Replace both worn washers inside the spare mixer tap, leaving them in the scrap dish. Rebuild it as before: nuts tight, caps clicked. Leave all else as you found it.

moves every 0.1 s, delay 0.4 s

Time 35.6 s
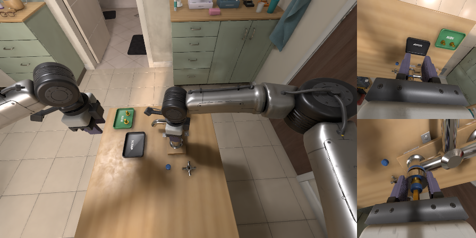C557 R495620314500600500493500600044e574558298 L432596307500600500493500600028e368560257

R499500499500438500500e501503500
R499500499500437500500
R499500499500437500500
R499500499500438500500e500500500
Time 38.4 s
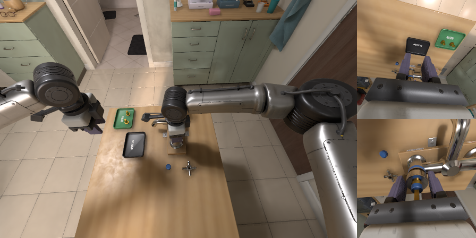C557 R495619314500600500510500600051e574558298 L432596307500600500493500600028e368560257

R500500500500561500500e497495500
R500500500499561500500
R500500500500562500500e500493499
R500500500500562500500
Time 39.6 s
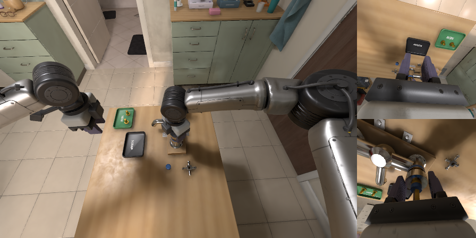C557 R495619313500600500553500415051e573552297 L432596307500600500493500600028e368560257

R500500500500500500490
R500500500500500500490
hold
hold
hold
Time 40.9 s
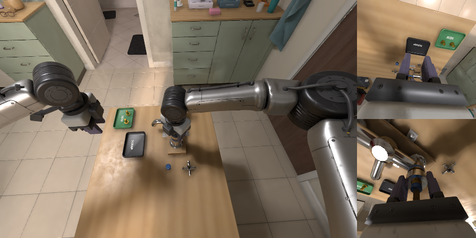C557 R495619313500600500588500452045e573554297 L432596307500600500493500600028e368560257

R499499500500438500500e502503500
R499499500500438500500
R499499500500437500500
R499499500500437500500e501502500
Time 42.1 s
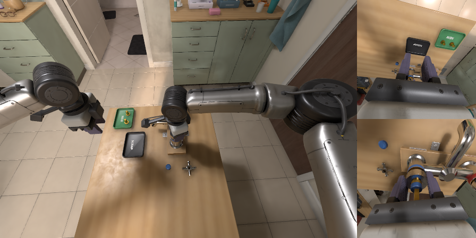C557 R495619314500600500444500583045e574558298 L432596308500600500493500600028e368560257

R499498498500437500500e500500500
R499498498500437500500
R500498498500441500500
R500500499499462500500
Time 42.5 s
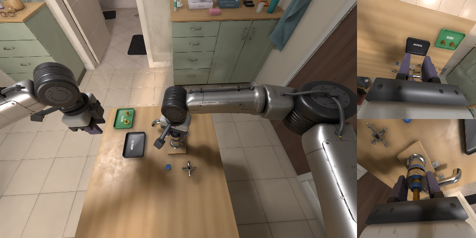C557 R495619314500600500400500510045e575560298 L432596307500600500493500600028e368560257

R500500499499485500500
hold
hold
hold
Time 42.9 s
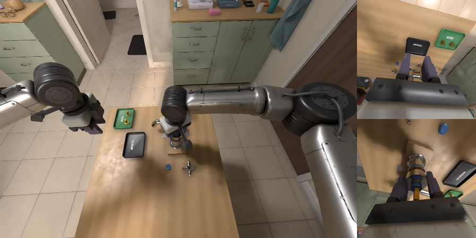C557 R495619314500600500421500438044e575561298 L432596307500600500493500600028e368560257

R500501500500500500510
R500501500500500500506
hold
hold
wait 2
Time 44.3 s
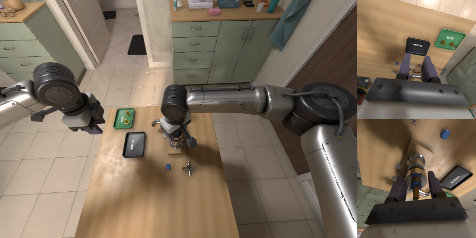C557 R495617314500600500423500437050e575560298 L432596307500600500493500600028e368560257

R500500500500500500460
R500500500500500500460
R500500500500500500460
hold
R500500500500500500460
hold
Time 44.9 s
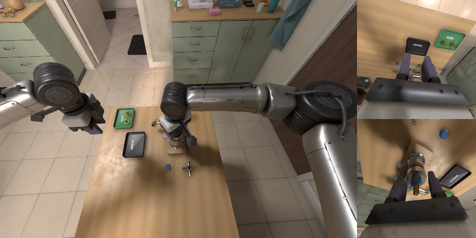C557 R495615314500600500423500437050e575560298 L432596307500600500493500600028e368560257

hold
hold
hold
hold
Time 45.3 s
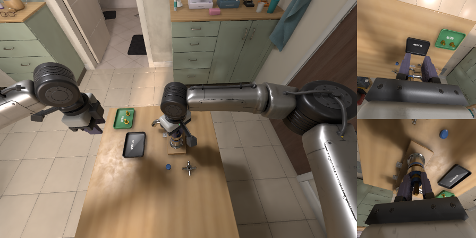C557 R495615314500600500423500437021e575560298 L432596307500600500493500600028e368560257

R500498500
R500495500
R500493500
R500493500e501492499
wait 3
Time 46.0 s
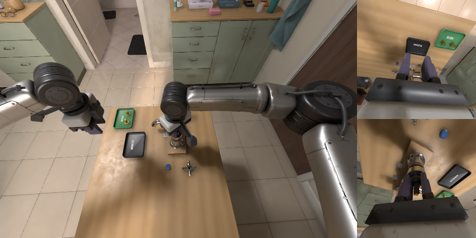C557 R495614314500600500423500437021e575559298 L432596307500600500493500600028e368560257

R500489501
R500479499
R501474490500496500500
R503478478500492500500 L503500500
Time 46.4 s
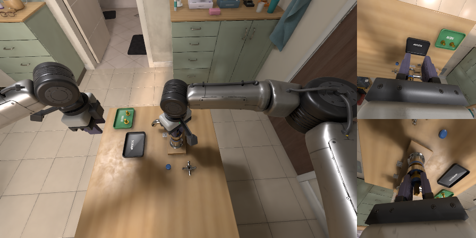C557 R495613313500600500423500437021e575557297 L432596307500600500493500600028e368560257

R505488460500485500500 L514501501
R507501446500480500500e511495497 L530503503
R509517441500476499500 L547504505499500501500
R509528443500476500500 L559504506
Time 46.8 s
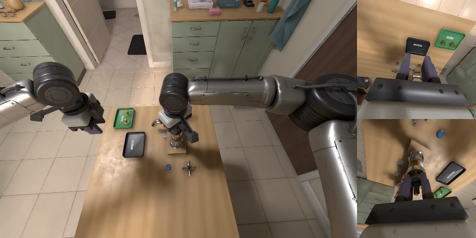C557 R496605311500600500425500434021e577553296 L432596307500600500493500600028e368560257

R507535448499479500500 L566504506500500500500
R506533454499483500500 L567505506e551496537
R504527464499490500500 L568506506
R503519475 L568506507
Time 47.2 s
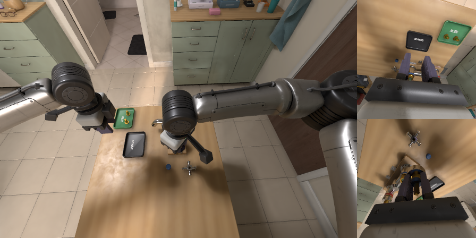C557 R498608290500600501447501415021e580554296 L446597309500600499493501600028e379560269

R502510487 L565510507
L557515506
L540520504
L522521502
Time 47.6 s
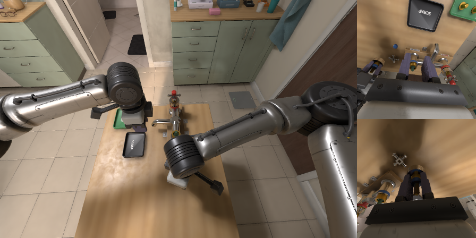C557 R501620272500600500465500406021e577562297 L474599311499600500493500600028e401559283

L508514501
hold
hold
hold
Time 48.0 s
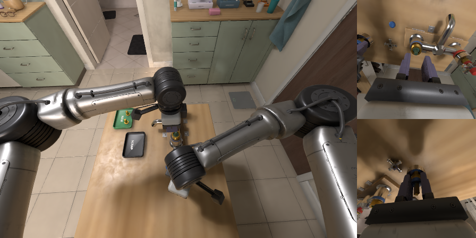C557 R501622270500600500465500406021e577562297 L494606313500600500493500600028e417563289

hold
L499500500
hold
hold
hold
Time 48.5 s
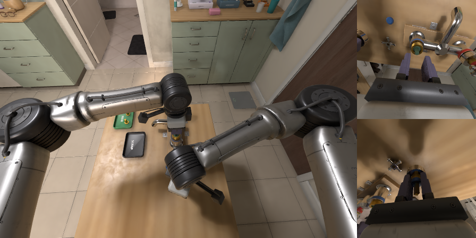C557 R501622270500600500465500406021e577562297 L496608314500600500493500600028e418564289

L499512501e500502500
L499523501
L499526501
L500521500
L500513500
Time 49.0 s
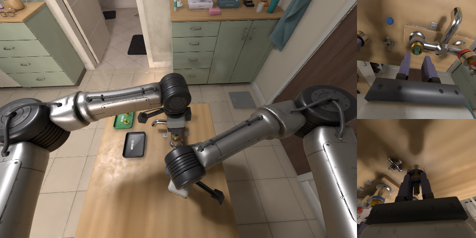C557 R501622270500600500465500406021e577562297 L495608314500600500493500600028e417564289

L500505500
hold
L500500500500500500472
hold
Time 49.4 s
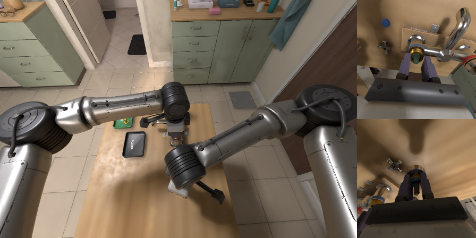C557 R501621270500600500465500406021e577562297 L495617314500600500493500600028e417568289

hold
hold
hold
hold
hold
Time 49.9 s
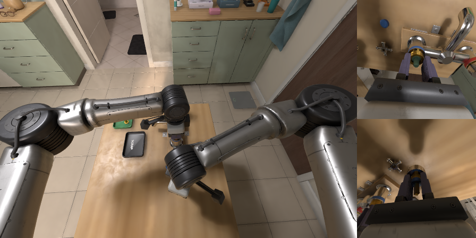C557 R501621270500600500465500406021e577562297 L495618314500600500493500600024e417568289

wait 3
L500490500
L499480500
L492474499
L481476497
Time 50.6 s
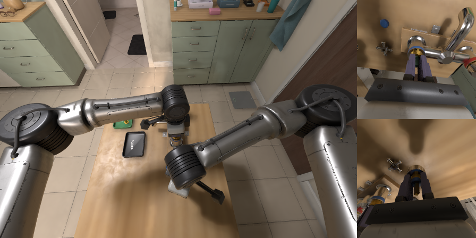C557 R501621270500600500465500406021e577562297 L495618314500600500493500600010e417568289

L462485494
L446494491e451494481
L437499489
L436501489
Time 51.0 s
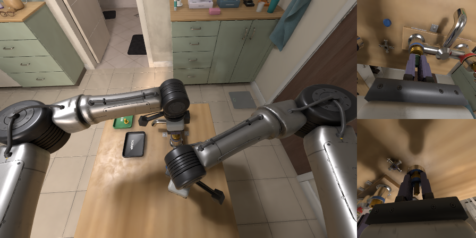C557 R501621270500600500465500406021e577562297 L493610313500600500493500600010e414564288

L437508489
L442518490
L457534492
L475546496e482520484
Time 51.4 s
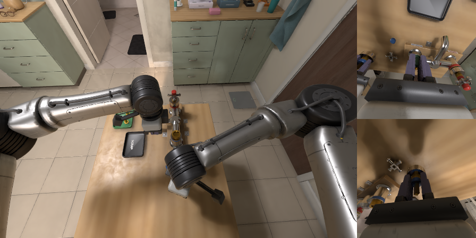C557 R501621270499600500465500406021e577562297 L471607310500600500493500600010e392563278

L490546498e495519494
L498535500
L500519501
L500506501
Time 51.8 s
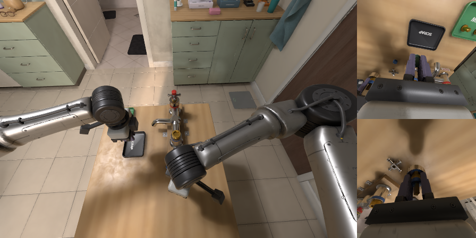C557 R501621270499600500465500406021e577562297 L450617306500600500493500600010e378570267

hold
hold
hold
hold
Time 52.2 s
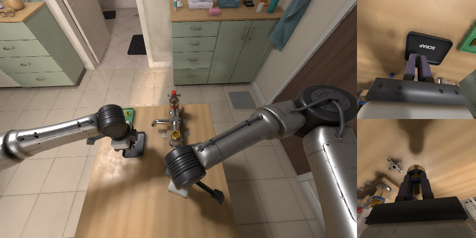C557 R501622270500600500465500406021e577562297 L449630306500600500493500600010e378575267

L499500503
L499500505
L499500505
hold
hold
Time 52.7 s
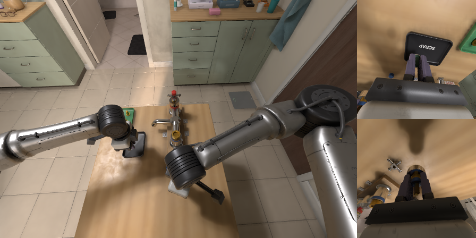C557 R501622270500600500465500406021e577562297 L449630306500600500493500600010e378575267

hold
hold
L500510500
L500520500
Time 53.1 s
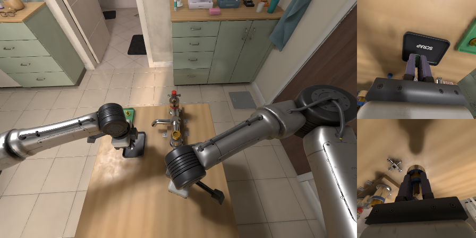C557 R501622270500600500465500406021e577562297 L448630308500600500493500600010e378575267

L500524499
L500520500
L500513501
L500506501500500500516
L500502500
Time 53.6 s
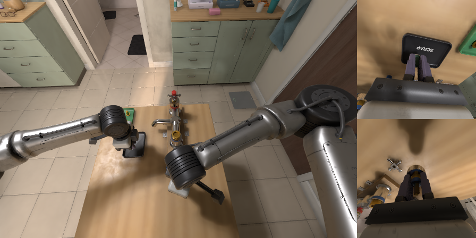C557 R501622270500600500465500406021e577562297 L448635307500600500493500600010e378578267

hold
hold
hold
hold
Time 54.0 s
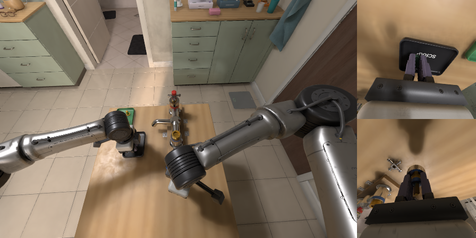C557 R501622270500600500465500406021e577562297 L448640308500600500493500600010e379580267

hold
hold
L500488500
L499477503501500500500
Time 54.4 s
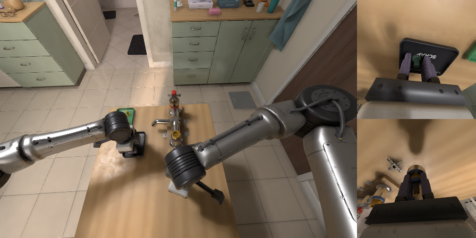C557 R501622270500600500465500406021e577562297 L448640308500600500493500600026e379580267

L492474517
L485481532e504487505
L480490545e507491507
L478497551e511496510
L477501550e513500511
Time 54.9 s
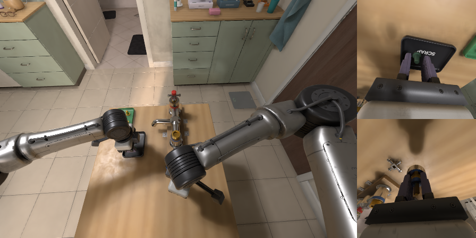C557 R501622270500600500465500406021e577562297 L448634308500600501493499600026e378577267

L480501545e514501511
L484501535e512500509
L489502525
L494501513
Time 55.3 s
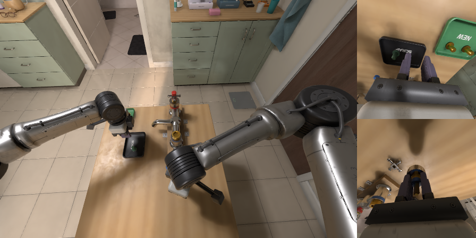C557 R501622270500600500465500406021e577563297 L440631327500600500493500600026e382575271

hold
hold
L500500500
L500501501
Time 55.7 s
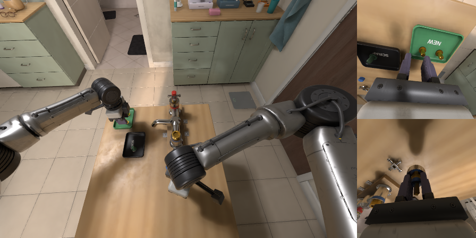C557 R501622270500600500465500406021e577562297 L434631340500600500493500600026e386575274

L500509504
L500518507
L500522505
L501519502
L500511500
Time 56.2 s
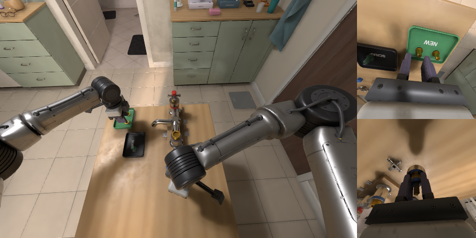C557 R501622270500600500465500406021e577562297 L433632340500600501493499600026e387575274

hold
hold
L500500500500500500474
hold
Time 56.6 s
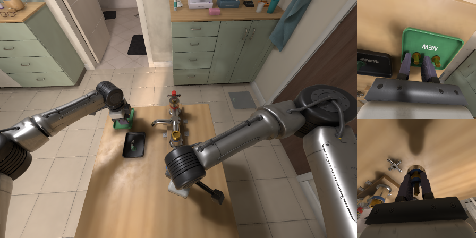C557 R501622270500600500465500406021e577562297 L434640342500600500493500600026e389579275

L500501500
hold
hold
hold
hold
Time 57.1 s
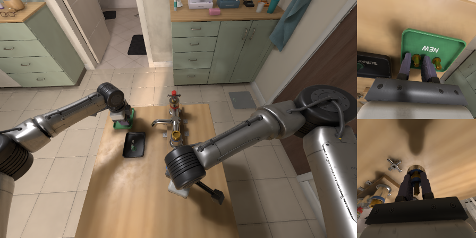C557 R501622270500600500465500406021e577562297 L433640342500600500493499600025e389579275

hold
L500486500
L500470500499500500500
L500452501e496475500
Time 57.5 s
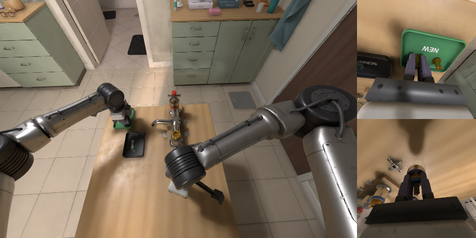C557 R501622270500600500465500406021e577562297 L433640342500600500493500600010e389580275

L502443500e498471502
Re500497500 L514440494e499470502
L528447487
L546466480
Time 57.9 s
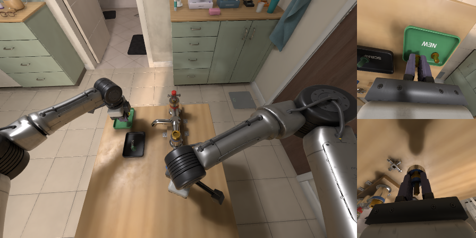C557 R501622270500600500465500406021e577562297 L434630342500600500493500600010e388574275

L557486474
L563497470e523498514
L563500470e528497516
L563500471e531498516
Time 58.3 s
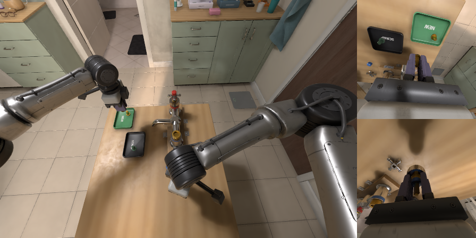C557 R501622270500600500465500406021e577562297 L444609338500600500493500600010e390564277

L563501472e535498516
L561501472
L555502474
L541505481
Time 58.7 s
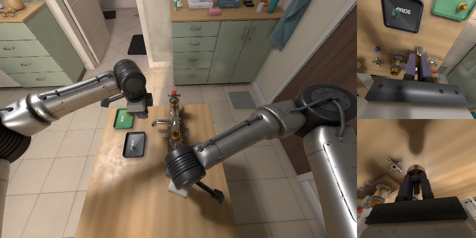C557 R501622270500600500465500406021e577562297 L470608325500600500493500600010e400564283

L526511489
L512509495
L504504498
hold
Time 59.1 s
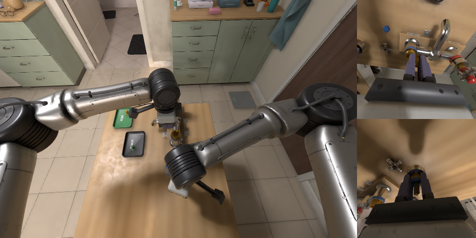C557 R501621270500600500465500406021e577561297 L492608315500600500493500600010e415562288

hold
L500500500
L500502500
L500503500
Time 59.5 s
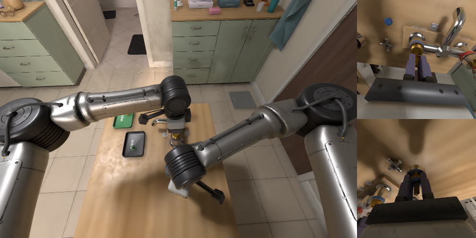C557 R501621270500600500465500406021e577561297 L495610314500600500493500600010e417564289

L500505501
L500505501
L500505500
L500505500
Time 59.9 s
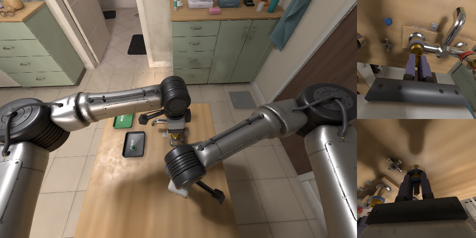C557 R501621270500600500465500406021e577561297 L495611314500600500493500600010e417564289

L500505500
L500505500
L500505500
L500506500
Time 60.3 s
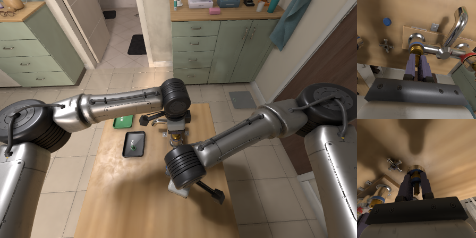C557 R501621270500600500465500406021e577561297 L495613314500600500493500600010e418566289

L500506500
L500505500
L500505500
L500504501
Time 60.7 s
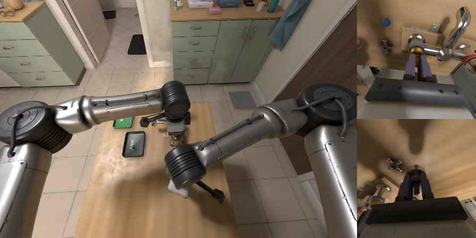C557 R501621270500600500465500406021e577561297 L495615314500600500493500600010e418567289

hold
L500500500501500500516
hold
hold
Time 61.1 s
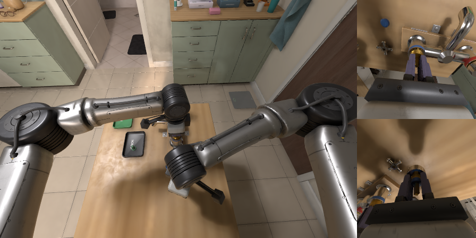C557 R501621270500600500465500406021e577561297 L495618314500600500493500600010e418568289

hold
hold
hold
hold
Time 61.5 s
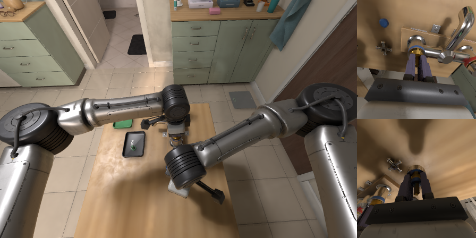C557 R501621270500600500465500406021e577561297 L495618314500600501493499600013e417568289

hold
L500487500
L498473501
L489461507
R499498502 L476460514
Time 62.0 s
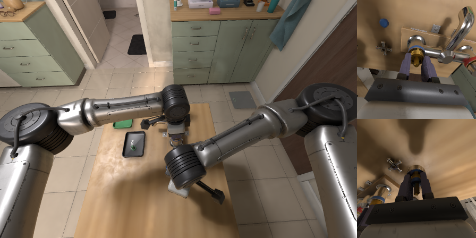C557 R501621270500600500465500406021e577561297 L495618314500600500493500600026e417568289

R498492510 L460470522e474484491
R497484522 L449484529e468491488
R495475535501504499500 L443493532e469496488
R494470544501509499500 L443494532e472498488
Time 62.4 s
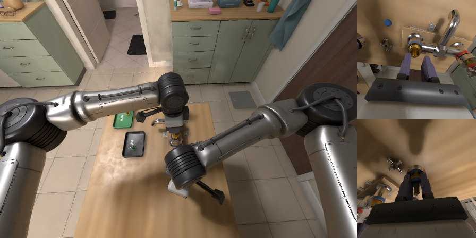C557 R501621270500600500465500406021e577561297 L491604316500600501493499600026e414561288

R493468552500518500500 L443494532e476498489
R493473556500526501500 L443494532e479498489
R493483555501528500500 L443493532
R493495552501525500500 L443494532
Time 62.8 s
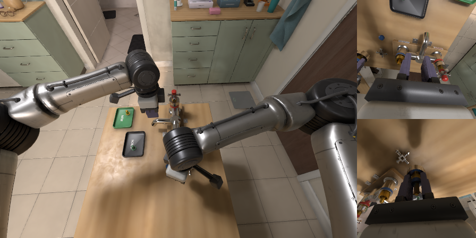C557 R499612283501600500459501409021e579555296 L469599329500600500493500600026e401559283

R494501542500518500500 L446494530
R496502530500511500500e492500502 L452495527
R498502515501505500500 L463496521
R500501506 L473498515
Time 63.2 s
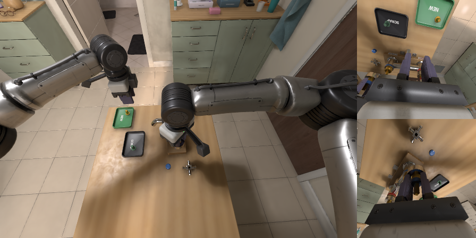C557 R496604305500600500430500429021e577552296 L445596342500600500493500600026e394558279

L487500508
L496500503
hold
hold
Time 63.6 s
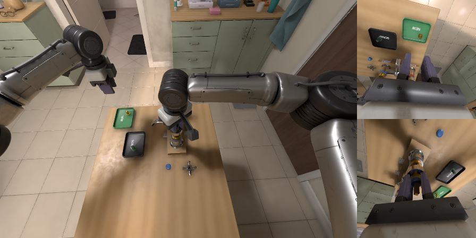C557 R495605314500600500423500437021e575553297 L429595351500600500493500600026e393558278

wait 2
R500501500
R500502500
R500504499
R500505499
